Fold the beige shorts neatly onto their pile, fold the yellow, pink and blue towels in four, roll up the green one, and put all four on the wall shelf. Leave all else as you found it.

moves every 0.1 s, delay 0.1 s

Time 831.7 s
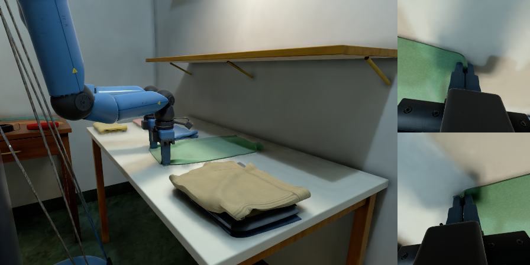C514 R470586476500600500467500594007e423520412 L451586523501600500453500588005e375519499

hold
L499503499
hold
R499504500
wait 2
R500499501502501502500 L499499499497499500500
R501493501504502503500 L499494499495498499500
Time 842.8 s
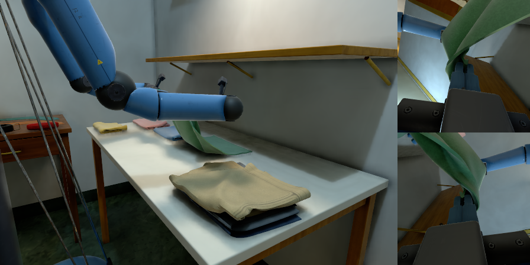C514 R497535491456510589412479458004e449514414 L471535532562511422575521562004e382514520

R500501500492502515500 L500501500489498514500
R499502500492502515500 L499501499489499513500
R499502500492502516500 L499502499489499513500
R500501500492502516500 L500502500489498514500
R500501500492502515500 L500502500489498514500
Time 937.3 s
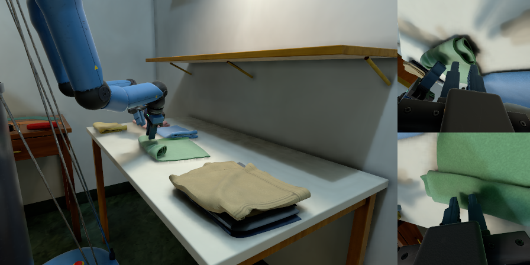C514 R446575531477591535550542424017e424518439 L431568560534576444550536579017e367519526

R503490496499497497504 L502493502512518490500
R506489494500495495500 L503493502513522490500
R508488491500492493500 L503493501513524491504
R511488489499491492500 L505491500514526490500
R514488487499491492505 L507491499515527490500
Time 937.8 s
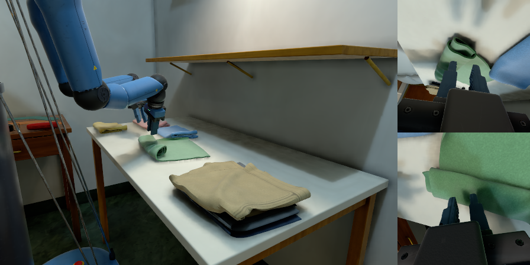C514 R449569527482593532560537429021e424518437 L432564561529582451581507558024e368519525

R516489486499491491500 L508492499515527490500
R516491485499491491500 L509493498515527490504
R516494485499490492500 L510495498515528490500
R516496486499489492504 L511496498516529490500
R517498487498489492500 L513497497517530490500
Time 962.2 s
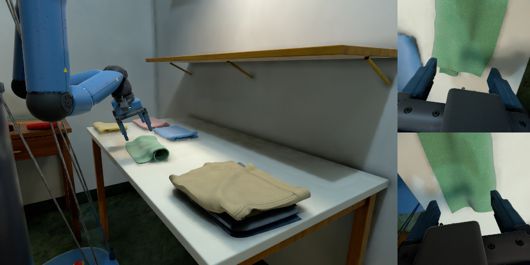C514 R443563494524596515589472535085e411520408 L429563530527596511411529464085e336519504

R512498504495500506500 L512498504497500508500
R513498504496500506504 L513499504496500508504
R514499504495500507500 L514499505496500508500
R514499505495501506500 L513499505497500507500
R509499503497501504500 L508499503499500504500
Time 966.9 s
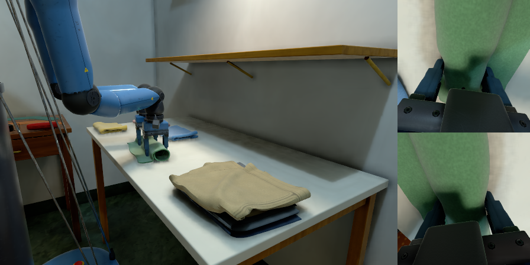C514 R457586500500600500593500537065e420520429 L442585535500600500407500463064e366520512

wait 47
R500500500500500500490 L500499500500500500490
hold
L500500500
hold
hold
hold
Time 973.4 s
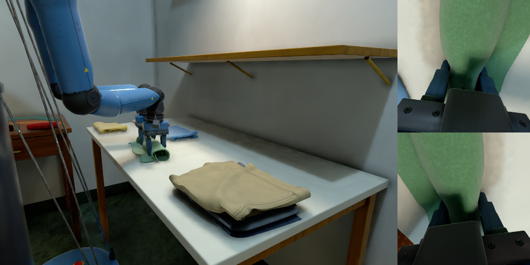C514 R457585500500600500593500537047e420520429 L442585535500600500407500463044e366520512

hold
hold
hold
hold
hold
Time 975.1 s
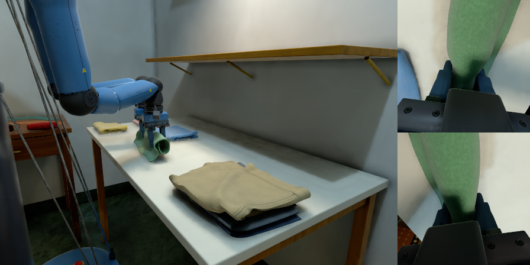C514 R459575499504600502591495541036e419520428 L443575535505600502409505459037e364521511

R505478500501499497500 L504477499501499497500
R506478499501498497500 L505477499502499497500
R508477498502498497500 L506477498502498497500
R509476497502499496500 L508477497502498496500
R510476497501499496500 L508477496502499496500
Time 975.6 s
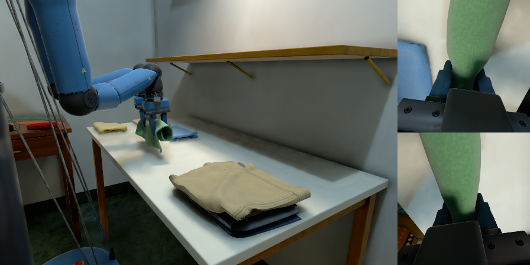C514 R462563499509599505590489543036e419520427 L446563535510599505410511457037e364521511

R511476496501498496500 L509475495502499497500
R513476496502498496500 L510475494502498497500
R513476495502499496500 L511476494502498497500
R513476495502499497500 L511476494502499496500
R513476495502498497500 L511477493501499496500
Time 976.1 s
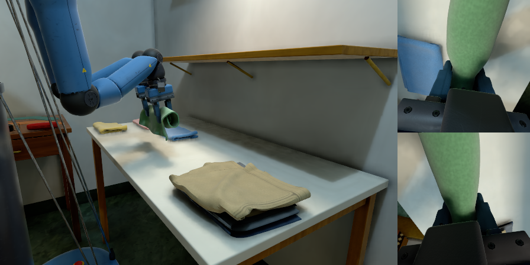C514 R468549497517598509588481545036e420520428 L451549532516598509413519455037e368520512

R513477494502498496500 L511478493501498496500
R513478495502499495500 L511478494502498496500
R514479495502499495500 L511479494503498496500
R514480495502498496500 L512479494503498496500
R514480495502498496500 L512480494502499496500
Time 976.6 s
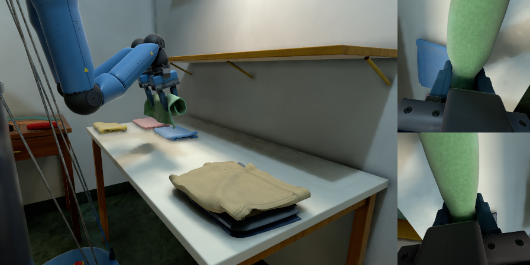C514 R476537494524596513584473546036e422520429 L457537528524596513416527453037e374519511

R514480494502498495500 L513481493502498496500
R515481494503498495500 L513481493503498496500
R515481494503498495500 L512481493503498495500
R516482494502498495500 L513481492503498495500
R516482493502498495500 L514482492503498496500
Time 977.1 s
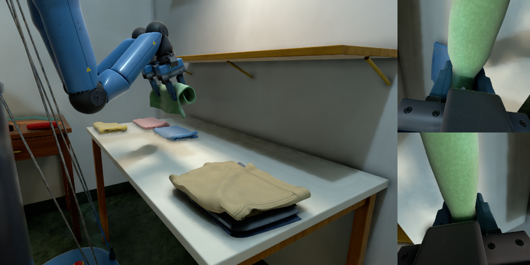C514 R484526491531593519580464548036e424519431 L464526525531593519420536452037e380518510

R515483494503499496500 L513484493502499496500
R509490496502499497500 L508490496501499497500
R503497499
hold
L499500500
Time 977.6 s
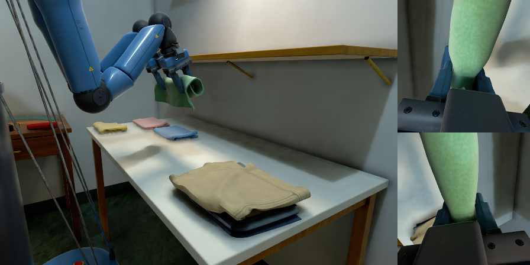C514 R490520488536591523576458549036e427519431 L469520522536591523424542451037e385516509

hold
hold
hold
L499499499
hold
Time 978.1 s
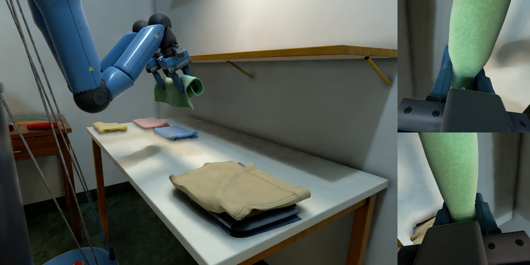C514 R490520488536590523576457549036e427519431 L469520522536591523424542451037e385516509

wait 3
L500500500
hold
B500499500
B501497500
B501496500
B501495500
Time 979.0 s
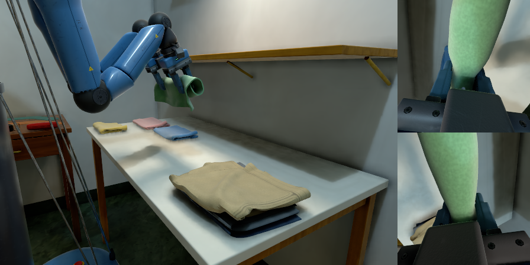C514 R490520488536590523576457549036e427519431 L469520521536591523424542451037e385516508

B501493500
B502492500
B502492500
B502491500
B502490500
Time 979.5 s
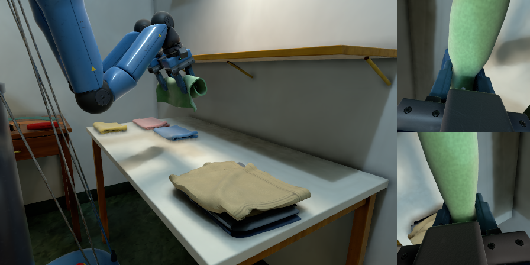C514 R493520485536590523576457549036e430519428 L472520518536591523424542451037e388516506

B503490500
B503490500
B502490500
B502491500
B502491500
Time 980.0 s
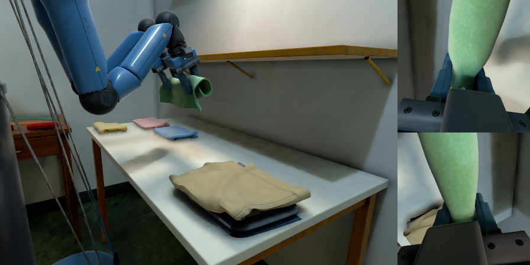C514 R497520481536591523576457549036e434519424 L476520514536591523424542451037e392516502

B502492500
B501493500
B501494500
B501495500
B501497500
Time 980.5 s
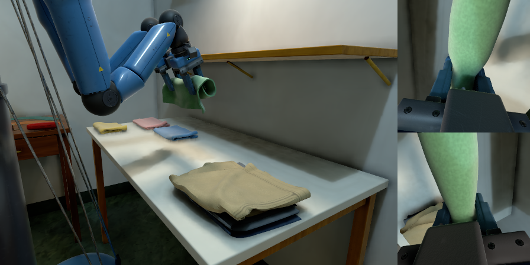C514 R500520478536591523576457549036e437519421 L479520511536591523424542451037e395516499

B501498500
hold
hold
B500498500
B500497500
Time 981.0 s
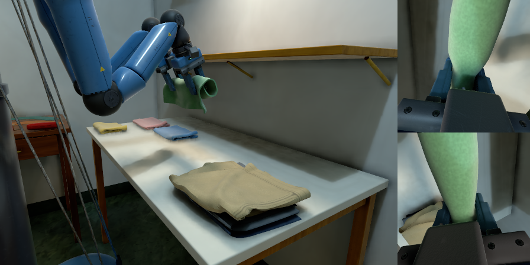C514 R501520478536591523576457549036e438519421 L480520511536591523424542451037e396516498

B501496500
B501495500
B501493500
B502492500
B502492500
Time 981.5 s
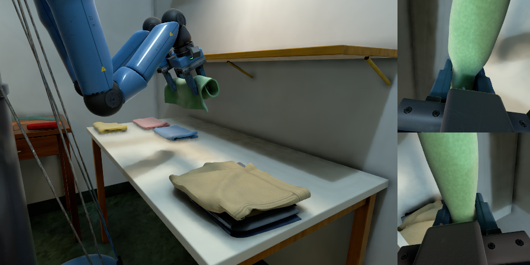C514 R502520476536591523576457549036e439519419 L481520509536591523424542451037e398516496

B502492500
B502491500
B502490500
B502490500
B503490499
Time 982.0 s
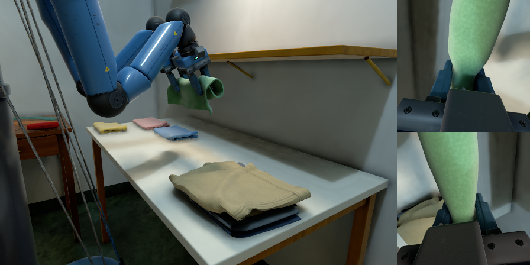C514 R506520473536590523576457549036e443519415 L485520506536591523424542451037e401516493

B503490499
B502490500
B502490501
B502490500
B502491500
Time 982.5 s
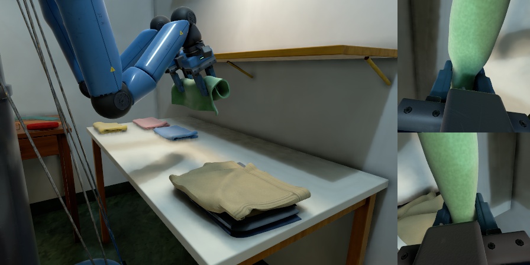C514 R510520468536591523576457549036e447519411 L489520501536591523424542451037e405516489

B502492500
B502492500
B501493500
B501494500
B501495500
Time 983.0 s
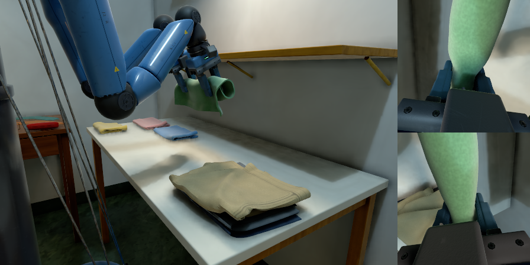C514 R513520465536591523576458549036e450519408 L492520498536591523424542451037e408516485

B501496500
hold
hold
B500499500
hold
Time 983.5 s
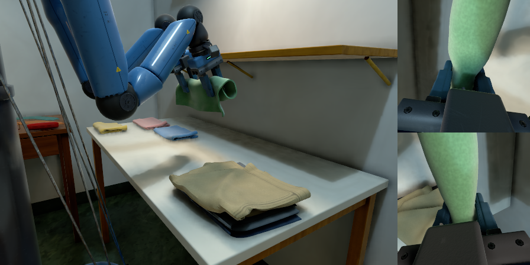C514 R515520463536591523576457548036e451519407 L494520497536591523424542451037e410516484

B501498500
B501496500
B501495500
B501494500
B502493500
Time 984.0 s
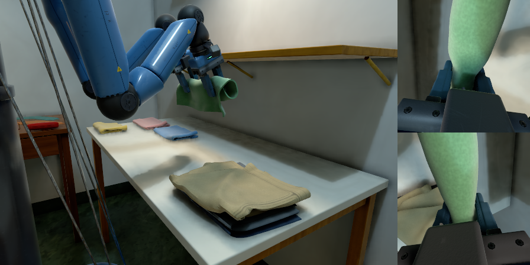C514 R516520463536591523576457549036e452519406 L495520496536591523424542451037e411516483

B502492500
B502492500
B502491500
B502490500
B502490500
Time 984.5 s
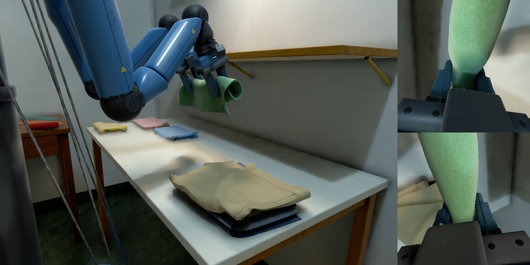C514 R519520459536590523576457549036e456519402 L498520493536591523424542451037e414516480

B502490500
B502490500
B502490500
B503490500
B503491500
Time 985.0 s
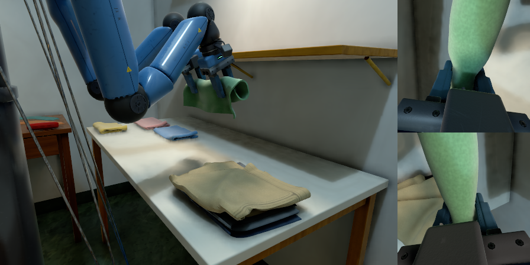C514 R523520455536590523576457548036e459519398 L502520488536591523424542451037e418516476

B502491499
B501492499
B501493500
B501494500
B501495500
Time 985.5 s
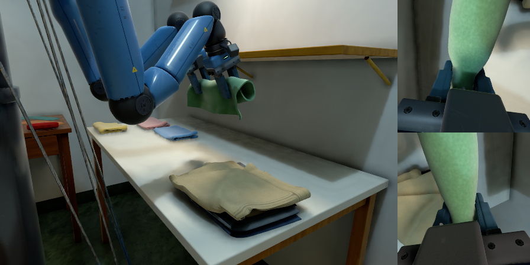C514 R526520452536591523577457548036e463519395 L505520485536591523424542451037e421516472

B501496500
B501497500
hold
hold
B500499500
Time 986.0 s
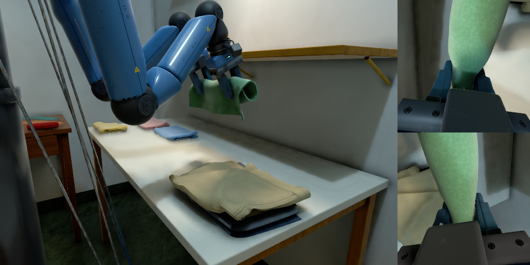C514 R528520450536591523577457548036e464519394 L507520483536591523424542451037e423516471

B501497500
B501496500
B501494500
R501500499 B502493500
B502492500
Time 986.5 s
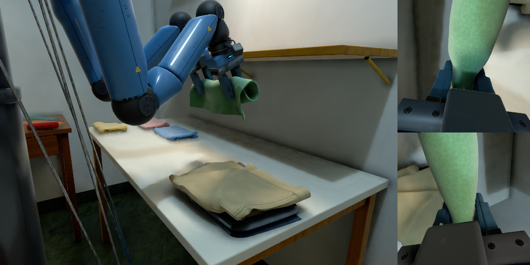C514 R529520449536591523576457548036e465519392 L508520482536591523424542451037e424516470

B502492500
B502491500
B502490500
B502490500
B502490500
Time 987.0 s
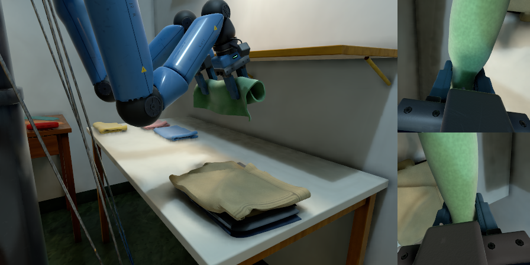C514 R532520446536590523576457548036e469519389 L511520479536591523424542451037e428516466

B502490500
B502491500
B502492500
B502492500
B502493500
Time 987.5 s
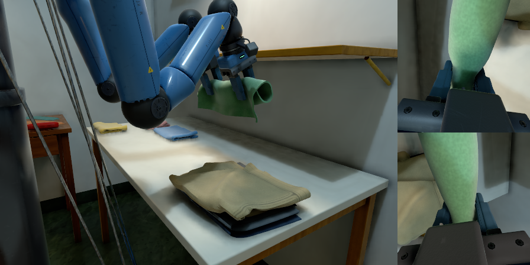C514 R536520442536591523577457548036e473519385 L515520475536591523424542451037e431516463

B501495500
B501496500
B501497500
hold
B500496500
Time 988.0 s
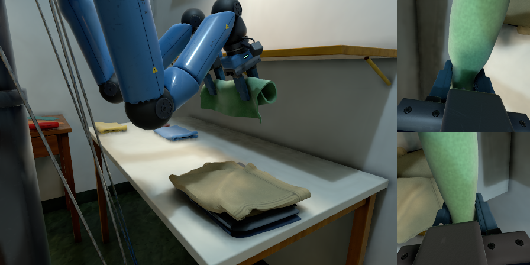C514 R538520440536590523576457548036e475519383 L517520473536591523424542451037e433516461

B502491500
B502490500
hold
hold
hold
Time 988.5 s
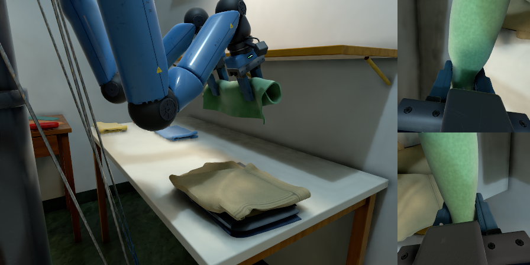C514 R541520437536591523577458548036e477519381 L520520470536591523424542451037e435516458

hold
hold
hold
hold
hold
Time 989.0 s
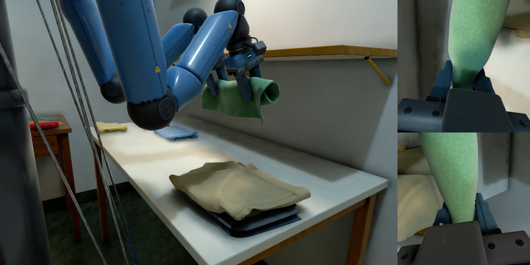C514 R540520438536590523576457548036e477519381 L519520471536591522424542451037e435516458

hold
hold
hold
R500498500 L500498500
R500493499e500493500 L500493499e500493500
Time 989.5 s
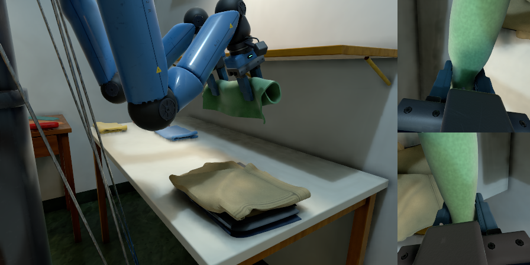C514 R540520438536590523576457548036e477519381 L519520471536591523424542451037e435516458

R500485499e500484500 L500485499e499484500
R500478500e500479501 L500478500e500479500
R499473500e503478503 L499473500e503478500
R499474500e502479503 L499474500e503479500
R500479500e500480500 L500479500e501480500
